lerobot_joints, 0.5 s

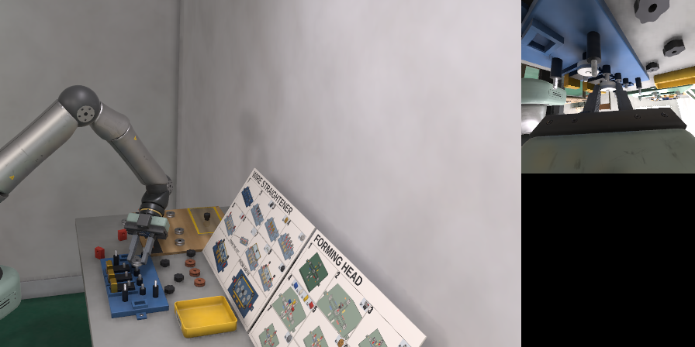R joints 50 42 16 103 -40 83 -18, 285 -333 57, -75 -9 -66, 12 -99 -1, 27. Torso joints 520. Base. Camera -945 -993 807, 91 25 -33, 29 -96 7
{"j1.pos": 49.7, "j2.pos": 42.1, "j3.pos": 16.2, "j4.pos": 103.4, "j5.pos": -40.0, "j6.pos": 82.7, "j7.pos": -17.8, "grip.pos": 25, "t1.pos": 519.9, "forward.pos": 0.0, "left.pos": 0.0, "turn_left.pos": 0.0}

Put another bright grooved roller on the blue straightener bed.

{"j1.pos": 49.4, "j2.pos": 43.2, "j3.pos": 15.9, "j4.pos": 103.3, "j5.pos": -40.2, "j6.pos": 81.9, "j7.pos": -17.2, "grip.pos": 14, "t1.pos": 519.9, "forward.pos": 0.0, "left.pos": 0.0, "turn_left.pos": 0.0}
